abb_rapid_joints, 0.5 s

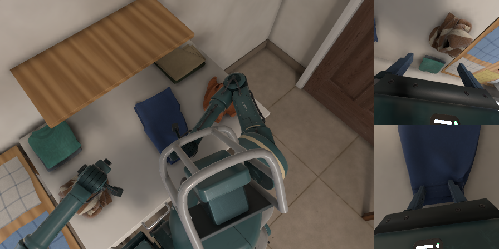R joints 76 38 -101 138 46 -94 109, 333 -117 805, 39 -5 -92, -12 -99 0, 56. L joints 112 56 -94 134 -96 90 -94, 394 198 988, 41 6 -91, -14 99 0, 110. Torso joints 316. Base. Camera 7 129 1891, 31 -30 -90, -68 -73 1
T_ROB_R: MoveAbsJ [75.8,37.5,-100.5,138.3,46.5,-93.9,109.5], vmax, fine, tool0;
T_ROB_R: g_MoveTo 56.4;
T_ROB_L: MoveAbsJ [112.1,55.8,-94.1,134.0,-95.8,90.0,-94.4], vmax, fine, tool0;
T_ROB_L: g_MoveTo 110.0;
Set_torso [316.3];
Set_base [0.0,0.0,0.0];

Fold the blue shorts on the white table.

T_ROB_R: MoveAbsJ [74.9,37.5,-101.3,137.6,45.0,-93.3,109.4], vmax, fine, tool0;
T_ROB_R: g_MoveTo 53.4;
Set_base [-0.2,0.0,0.0];
